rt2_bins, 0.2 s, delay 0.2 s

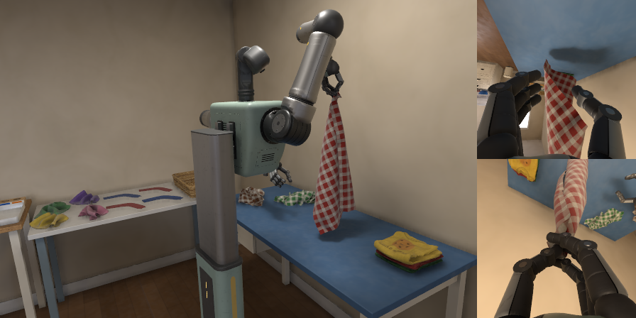R 503 -45 1544, 41 -1 -91, -42 89 -20, 0, tips 0 1 141, 23 -6 141, 0 15 149, -23 -5 141. L 427 223 1083, 12 -73 -67, 99 17 0, 50, tips 0 34 145, 23 -33 147, 0 -33 147, -23 -33 147. Base. Camera -630 -1044 1559, 51 84 -21, 85 -53 -5

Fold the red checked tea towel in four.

0 128 128 128 128 128 128 255 128 128 128 128 128 128 128 128 128 128 128 128 128 128 128 128 128 128 153 128 128 128 128 128 128 128 128 128 128 128 128 128 128 128
